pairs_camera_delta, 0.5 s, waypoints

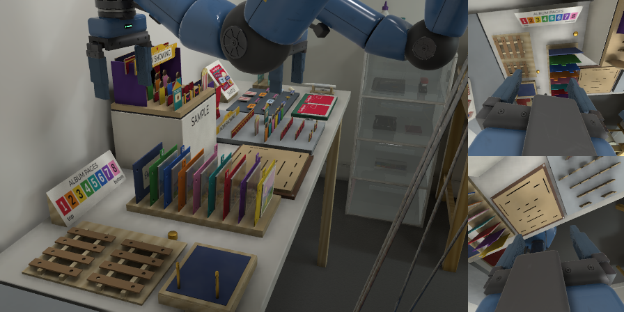R 124 -173 1091, 0 91 42, 57 -34 75, 94. L -202 -130 849, 0 91 42, 57 -34 75, 94. Base. Camera 509, 0 -91 -42

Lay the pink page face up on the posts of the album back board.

R: position x=-19 y=+6 z=-11 rotation rx=-3.3 ry=-13.5 rz=+5.1 grip=-54 | L: position x=+31 y=+33 z=+20 rotation rx=-0.1 ry=+14.1 rz=+7.3 grip=-60 | base forward=+0 left=+0 turn_left=+0.0
